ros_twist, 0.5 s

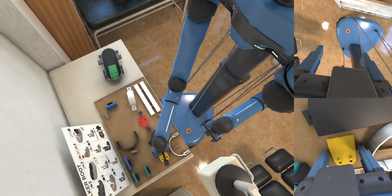R 460 179 22, 0 21 -98, -100 -1 0, 74. L 166 216 104, 0 0 -100, 0 -100 0, 94. Base. Camera 546 169 1121, -16 -30 -94, -87 50 -1

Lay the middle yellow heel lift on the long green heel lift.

right_twist: {linear: {x: 0.000, y: 0.000, z: -0.002}, angular: {x: 0.00, y: 0.00, z: 0.00}}
right_gripper: {position: 0.034}
left_twist: {linear: {x: 0.000, y: 0.000, z: 0.000}, angular: {x: 0.00, y: 0.00, z: 0.00}}
left_gripper: {position: 0.094}
cmd_vel: {linear: {x: 0.000, y: 0.000}, angular: {z: 0.000}}
